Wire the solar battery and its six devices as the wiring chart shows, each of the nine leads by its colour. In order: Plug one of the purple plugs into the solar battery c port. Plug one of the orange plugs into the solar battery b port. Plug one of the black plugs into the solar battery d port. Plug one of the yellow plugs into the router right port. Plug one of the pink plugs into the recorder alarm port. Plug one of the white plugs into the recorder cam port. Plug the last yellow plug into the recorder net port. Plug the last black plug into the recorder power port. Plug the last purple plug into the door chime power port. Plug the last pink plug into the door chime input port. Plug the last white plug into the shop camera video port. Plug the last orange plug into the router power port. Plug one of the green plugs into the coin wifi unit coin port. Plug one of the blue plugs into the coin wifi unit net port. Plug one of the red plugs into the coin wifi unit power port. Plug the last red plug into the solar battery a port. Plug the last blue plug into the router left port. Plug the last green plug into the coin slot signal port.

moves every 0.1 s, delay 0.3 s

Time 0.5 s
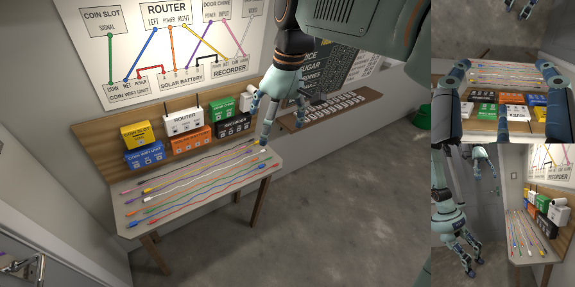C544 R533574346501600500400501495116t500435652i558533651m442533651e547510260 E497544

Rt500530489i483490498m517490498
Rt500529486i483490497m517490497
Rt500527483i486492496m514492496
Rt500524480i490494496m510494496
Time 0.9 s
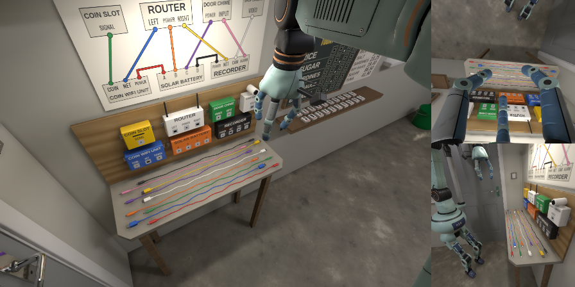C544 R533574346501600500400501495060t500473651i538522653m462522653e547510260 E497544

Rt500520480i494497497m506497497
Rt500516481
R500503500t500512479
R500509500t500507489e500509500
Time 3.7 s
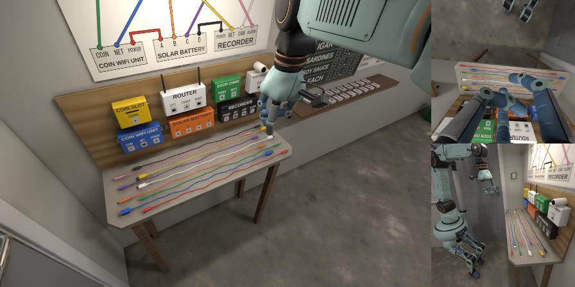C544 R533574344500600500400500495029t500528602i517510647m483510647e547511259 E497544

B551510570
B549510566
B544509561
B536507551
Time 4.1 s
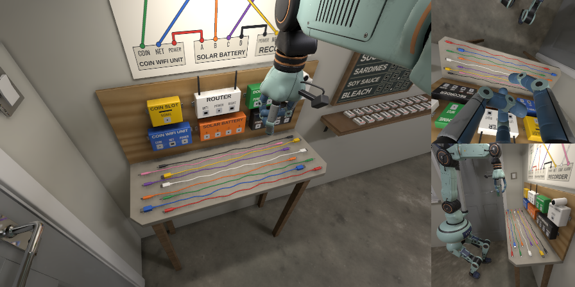C544 R533574343501600500400501495029t500528602i517510647m483510647e547511258 E497544

B528505538
B517503523
hold
hold
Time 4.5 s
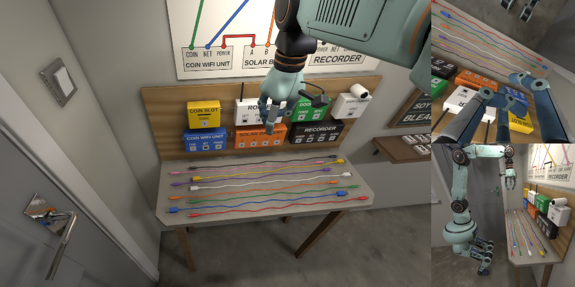C544 R533574343501600500400501495029t500528602i517510647m483510647e547511257 E497544

hold
hold
hold
hold
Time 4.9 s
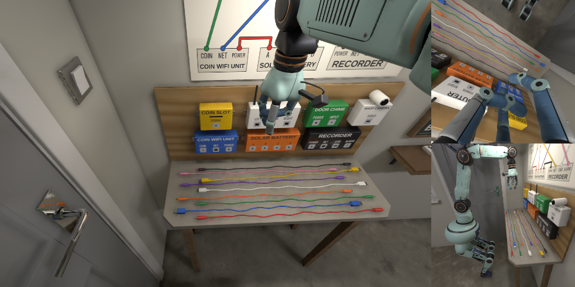C544 R533574343501600500400501495029t500528602i517510647m483510647e547511258 E497544

hold
hold
hold
R508503500500503500500
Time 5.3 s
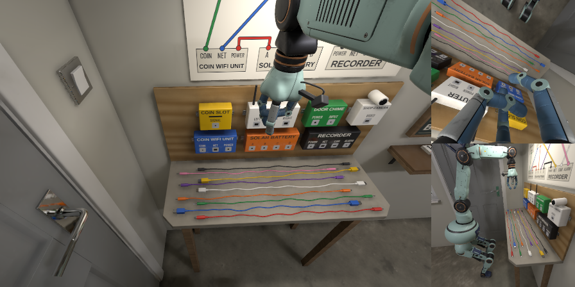C544 R533574343501600500400501495029t500528602i517510647m483510647e547511258 E497544

R516506499500507500500
R525509499500511501500
R532511499500514501500
R537513499500517500500
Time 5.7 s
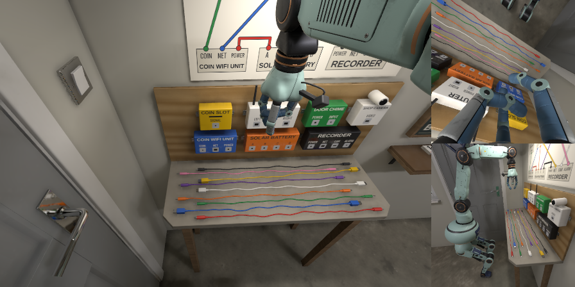C544 R535574343501600500400501497029t500528602i517510647m483510647e547511258 E497544

R539514499500518500500
R540515499500518500500
R541515499500518500500
R541514499501517500500
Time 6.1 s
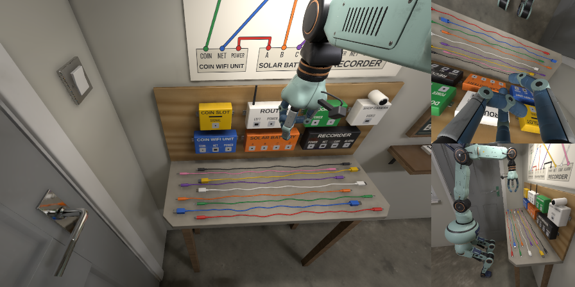C544 R548579343499600500401499517029t500528602i517510647m483510647e549510257 E497544

R541515499501518500500
R540515498501518500500
R540515499500517500500
R540514499500518500500
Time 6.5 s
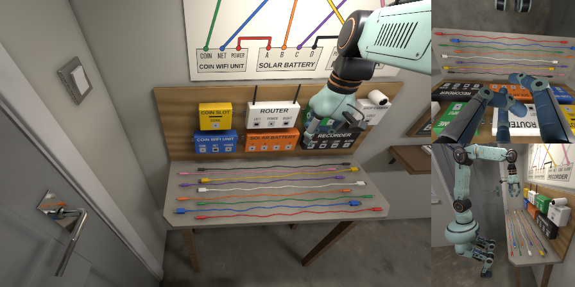C544 R566586343498600501410498543029t500528602i517510647m483510647e552511258 E497544

R541515499501518500500
R539515498501517500500
R540515498501518500500
R540514499501518500500
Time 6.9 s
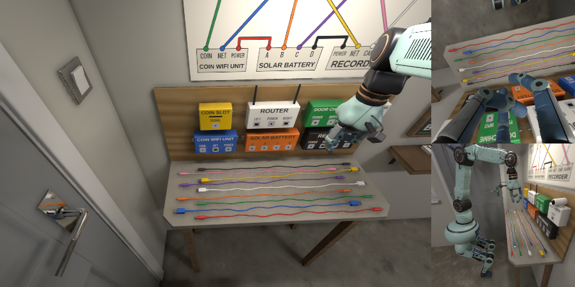C544 R583592342497600502425497566029t500528602i517510647m483510647e556512261 E497544

R540514499501517500500
R541515499500518500500
R539515499500518500500
R539515499501517499500
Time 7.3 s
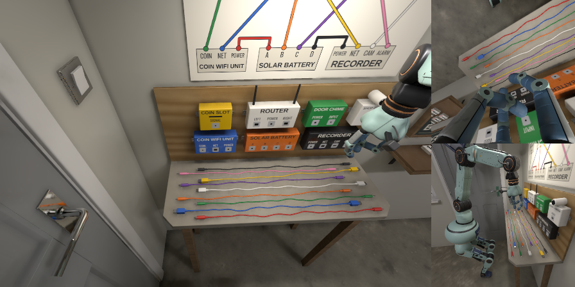C544 R601599342497600504445495583029t500528602i517510647m483510647e562515265 E497544

R539514498501517499500
R538514498501517500500
R535513499501515500500
R528510500501512499500
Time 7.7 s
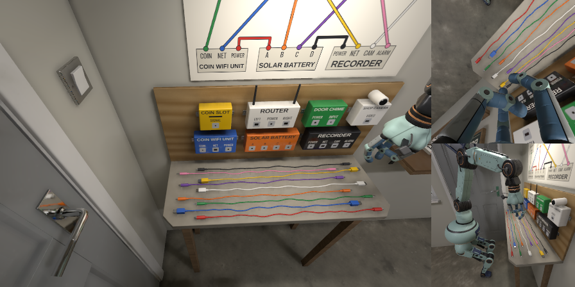C544 R618605341498600505469494595029t500528602i517510647m483510647e571519271 E497544

R519507500501509499500
R510504499
hold
hold
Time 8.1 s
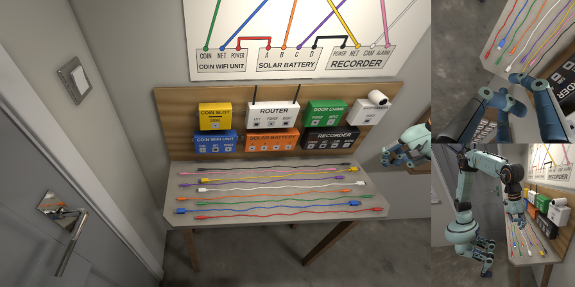C544 R633611341499600507491493599029t500528602i517510647m483510647e579524274 E497544

hold
E497493
E489476
E481460
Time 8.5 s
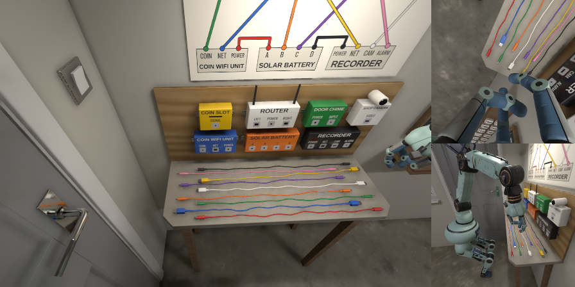C544 R636612341499600507495493600029t500528602i517510647m483510647e581525275 E497544

E480458
hold
hold
hold
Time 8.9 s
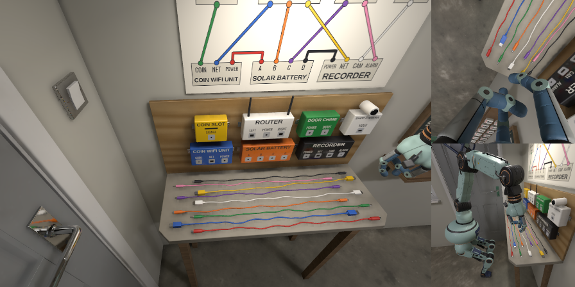C540 R632614345499600507491493599029t500528602i517510647m483510647e579527277 E495540

hold
hold
hold
hold
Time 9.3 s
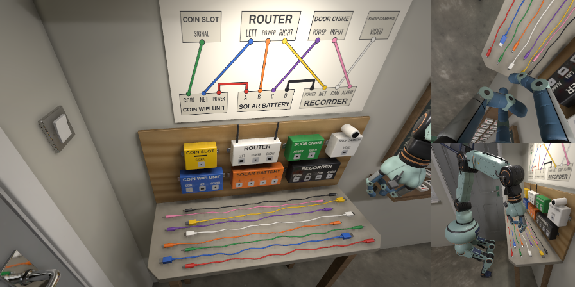C534 R626616350499600507487493599029t500528602i517510647m483510647e576530279 E492534

R498502502500503500500
R497505504499507500500
R495508506499511500500
R493511508500514500500
R491512509500517500500
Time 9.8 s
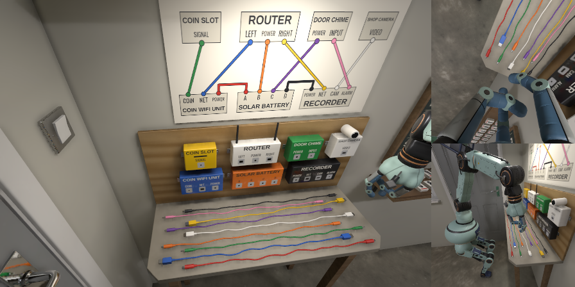C534 R625617351499600507490493599029t500528602i517510647m483510647e576530279 E492534

R491512510500517500500
R491513510500517500500
R492513510500517500500
R492513510500517500500
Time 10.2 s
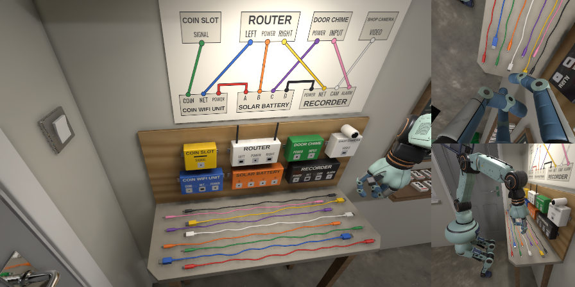C534 R622621354501600506512494599029t500528602i517510647m483510647e575531282 E492534

R492513510500517500500
R491513510500517500500
R491513510500517500500
R492512510500518500500
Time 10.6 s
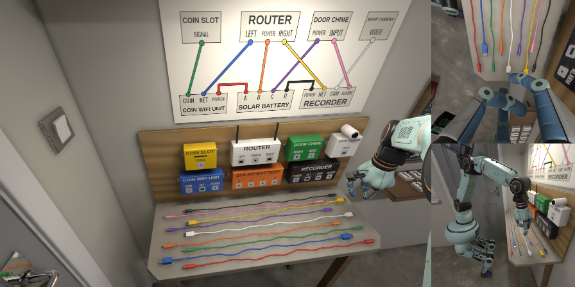C534 R619627359502600506538494592029t500528602i517510647m483510647e575534285 E492534

R492512511500518500500
R492513511500517500500
R492513511500517500500
R492513510500517501500
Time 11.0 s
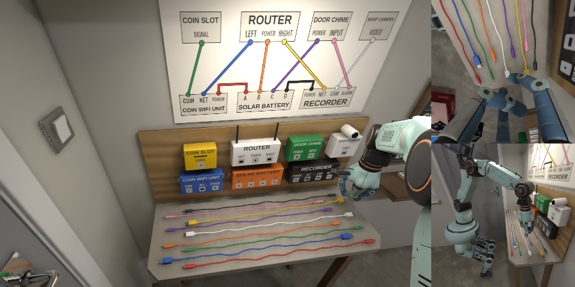C534 R615633363504600504561494579029t500528602i517510647m483510647e574537289 E492534

R492513510500517501500
R492513510500517500500
R493511510500515500500
R494509507500512500500
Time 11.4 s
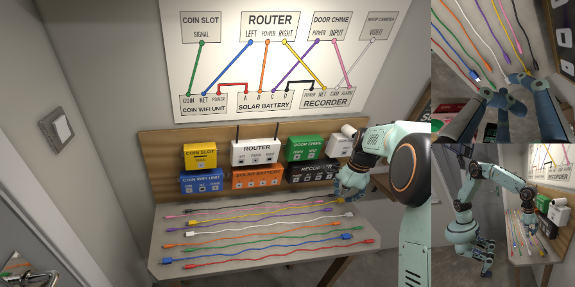C534 R611638368504600503579495561029t500528602i517510647m483510647e574541293 E492534

R496506505500508500500
hold
R500501501500501500500
R500500500
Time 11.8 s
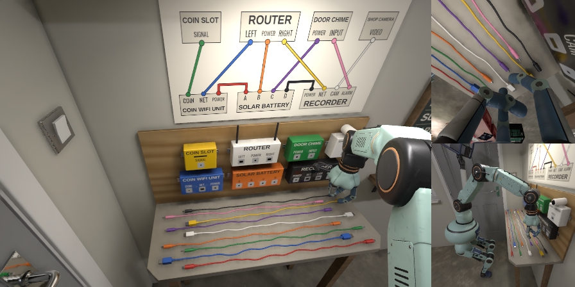C534 R608643371505600502590495543029t500528602i517510647m483510647e573545297 E492534

hold
R500501499
R497507497
R494515495501499500500
R491523496
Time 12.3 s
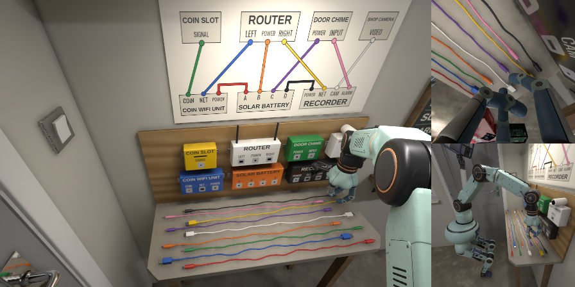C534 R608643372505600501591495541029t500528602i517510647m483510647e573546298 E492534

R490527498500498500500
R492525500
R495520501
R497516502
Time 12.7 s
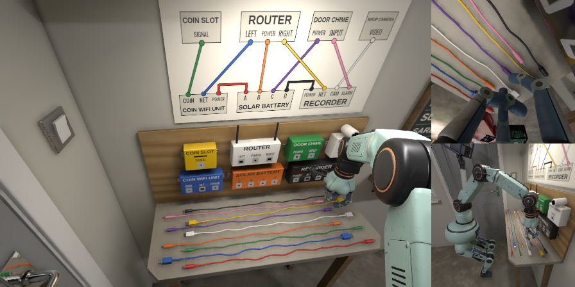C534 R606649370505600502591495542029t500528602i517510647m483510647e573546298 E492534

R499512502
hold
hold
R500500500
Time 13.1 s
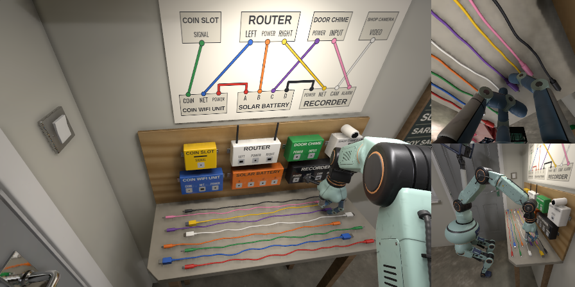C534 R603659371505600502590495543029t500528602i517510647m483510647e572550301 E492534

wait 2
R500501500
R500502500
hold
R500502500i499499499m501499499
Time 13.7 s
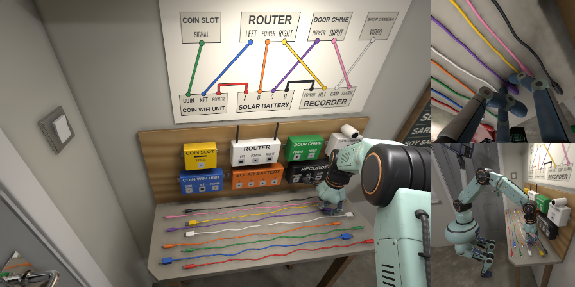C534 R603660371505600502590495543029t500528602i517510647m483510647e573551302 E492534

hold
Ri499499499m502499499
hold
R500499500i500500501m500500501
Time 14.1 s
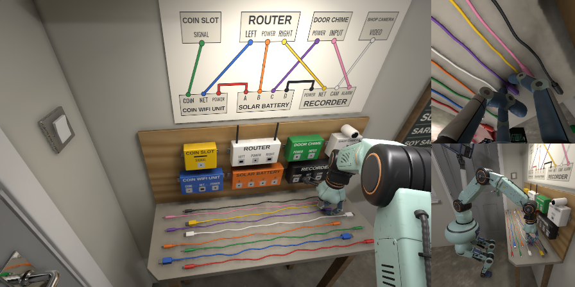C534 R603660371505600502590495543028t500528602i516509646m483509646e573551302 E492534

R500498501
Ri501501501
R501501500
R501501500
hold
